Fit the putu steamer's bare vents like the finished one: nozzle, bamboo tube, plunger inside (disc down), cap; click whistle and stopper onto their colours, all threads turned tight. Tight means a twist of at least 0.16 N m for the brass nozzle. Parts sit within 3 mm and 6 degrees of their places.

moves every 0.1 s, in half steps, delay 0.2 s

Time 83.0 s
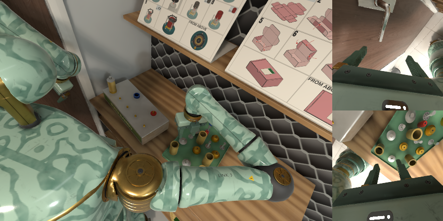C550 R535651344500600500595500533047e573603283 L396626377438575524560565453110e373539367

R531520507500410500500
R532520505500410500500
R532520505502410501500
R531522507502410501500
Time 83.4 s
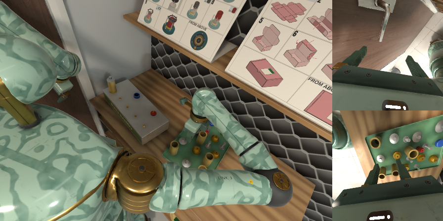C550 R543655346500600500548500588047e573606280 L396626377438575524560565453110e373539367

R529522506500412500500
R527524504500412500500
R526526506500414500500
R523526503502432501500
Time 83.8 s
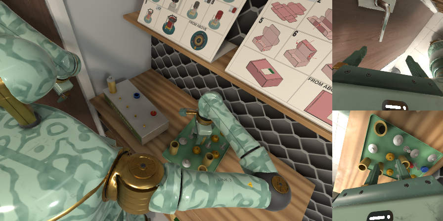C550 R548660347500600500491500600047e572608279 L396626377438575524560565453110e373539367

R519526502502450501500
R512526502501474498500
R507524501
R503518500
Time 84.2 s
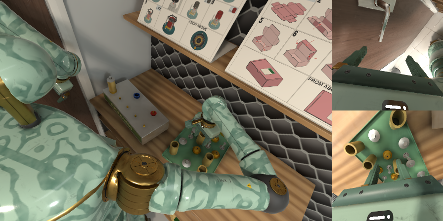C550 R553666348499600500448500586047e572610278 L396626377438575524560565453110e373539367

R501514498
R500510500
R500508500
R500508500
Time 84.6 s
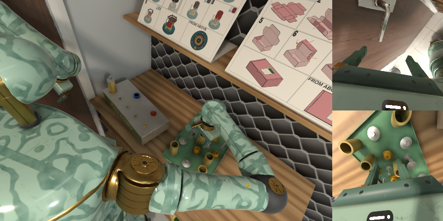C550 R554670348500600500447500585047e572612278 L396626377438575524560565453110e373539367

R498506499
hold
hold
hold
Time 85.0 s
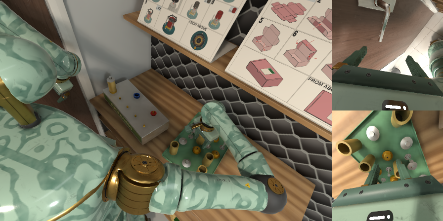C550 R554671348500600500447500585047e572612278 L396626377438575524560565453110e373539367

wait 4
R503524500
R507548501
R504564501e498514506
R500566500
R498550499
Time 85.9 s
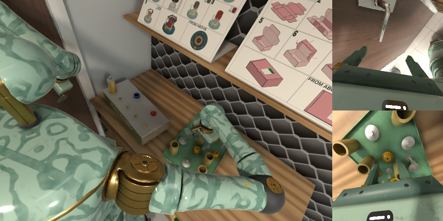C550 R555677348500600500447500585047e572614279 L396626377438575524560565453110e373539367

R498530499
R500512500
hold
hold
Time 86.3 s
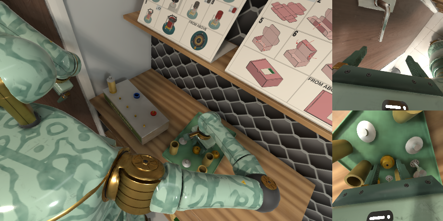C550 R555687349500600500447500585047e571617280 L396626377438575524560565453110e373539367

R498498499
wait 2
R500500500500500500460
R500500500500500500460
R498498499500500500468
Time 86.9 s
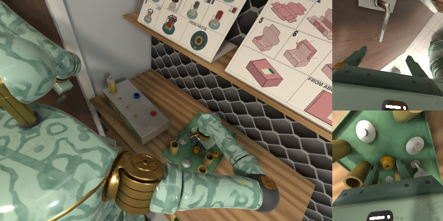C550 R555688349500600500447500585046e571617280 L396626377438575524560565453110e373539367

hold
R500486500
R497464503
R483446512500492500500
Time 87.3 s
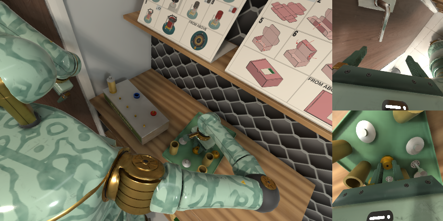C550 R555687349500600500447500585026e571616280 L396626377438575524560565453110e373539367

R457434527499478502500
R434438542499460502500
R421448552500444500500
R416460555500436500500
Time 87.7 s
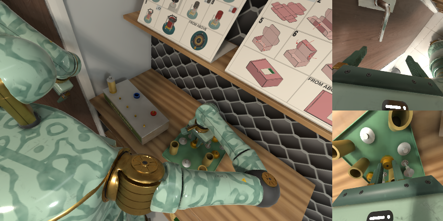C550 R549676352500600500438500579026e571615283 L396626377438575524560565453110e373539367

R416466555500434500500
R413470555502434501500
R412472557500434503500
R412474557500434503500
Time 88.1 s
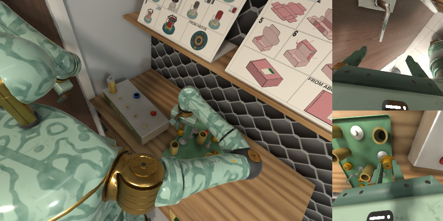C550 R528667366500600500406500535026e567618305 L396626377438575524560565453110e373539367

R412476557502434501500
R412476557502434501500
R410476555500434500500
R410476555500434500500
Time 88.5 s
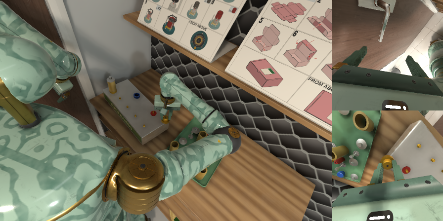C550 R511663377500600499400500492026e559619320 L396626377438575524560565453110e373539367

R412476557502436501500
R413476555502436501500
R412476557502434501500
R410476558502434501500
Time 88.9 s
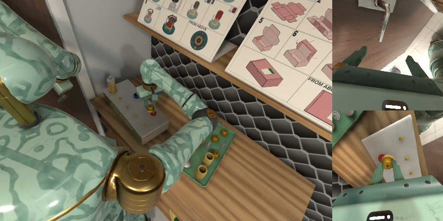C550 R492658389500600499416500446026e544619338 L396626377438575524560565453110e373539367

R410480558502434501500
R412488557503444503500
R412498557503458503500
R421516552503474500500
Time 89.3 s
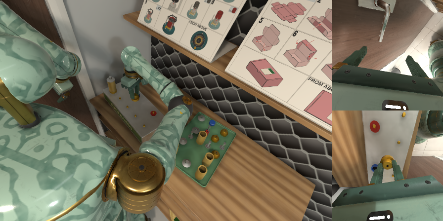C550 R473653402500600499452499412026e524618351 L396626377438575524560565453110e373539367

R436538540
R458544525
R483538512
R499524504
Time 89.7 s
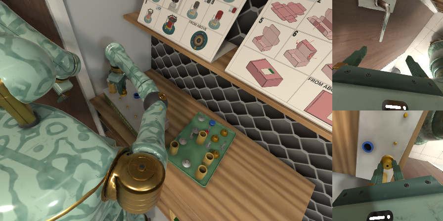C550 R457658411501600499467499405026e501620356 L396626377438575524560565453110e373539367

hold
hold
hold
hold
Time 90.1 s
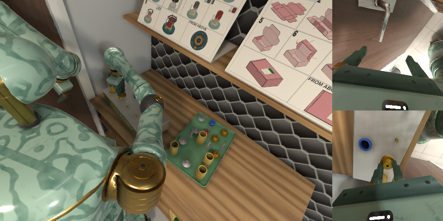C550 R456662413500600500467500406026e498623356 L396626377438575524560565453110e373539367

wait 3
R486506504
R474512507
R478514505
R490514502
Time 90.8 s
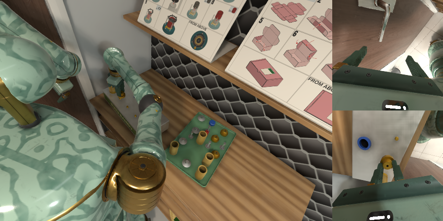C550 R453664413500600500466500406026e494623356 L396626377438575524560565453110e373539367

R500518500
R501518498
R498516499
R498514499500506500500
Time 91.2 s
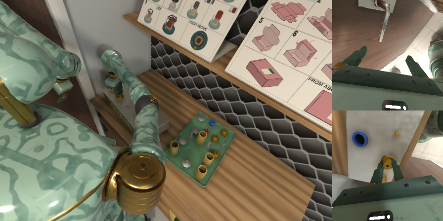C550 R452667414500600500466500406026e493624355 L396626377438575524560565453110e373539367

R498508499500544500500
R501504498500584500500
R501504498500604500500
R500504497500608500500
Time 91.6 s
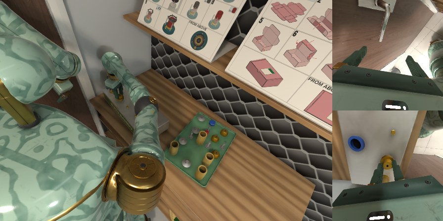C550 R452669414500600500447500415026e493625355 L396626377438575524560565453110e373539367

R500504497500608500500
R500504497500608500500
R500504497500610500500
R498504496500610500500
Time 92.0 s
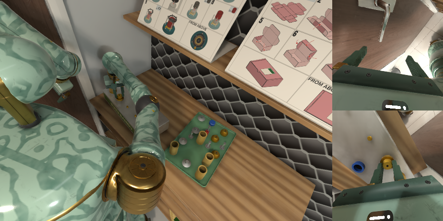C550 R452669414500600500402500478026e493624355 L396626377438575524560565453110e373539367

R498504496500610500500
R498504496498608499500
R497504497498610499500
R497504497498608499500
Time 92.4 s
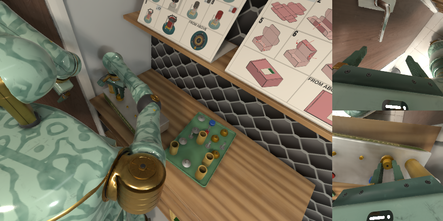C550 R452669414500600500417499556026e495623356 L396626377438575524560565453110e373539367

R497504497498610499500
R497504497500610500500
R496504499500608500500
R496504499500608500500
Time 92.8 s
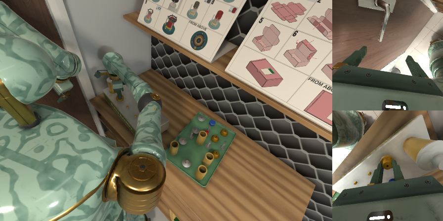C550 R452669414500600501482499598026e496621356 L396626377438575524560565453110e373539367

R496504499500610500500
R496504499500610500500
R497504500500608500500
R497504500502608501500
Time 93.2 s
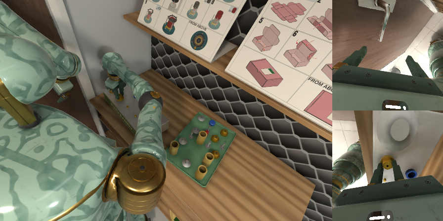C550 R452669414500600500566500575026e496619357 L396626377438575524560565453110e373539367

R496504502503608500500
R496504502501610498500
R499502502501608498500
R499502502501608498500
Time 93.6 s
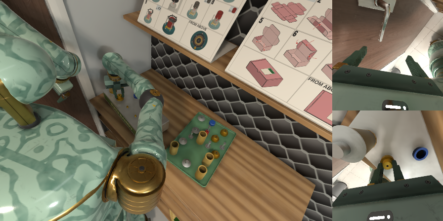C550 R452669414500600500599500515026e497617357 L396626376438575524560565453110e373539367

R499502502501610498500
R499502502501610498500
R500502503501608498500
R502502501501610498500
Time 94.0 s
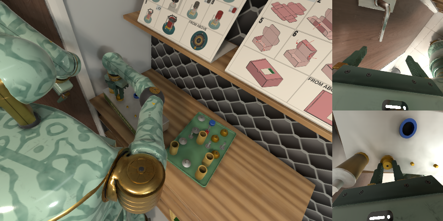C550 R452669414500600500580500440026e498615358 L396626377438575524560565453110e373539367

R502502501500608497500
R502502501500602497500
R503502500500564497500
R503502500500526500500
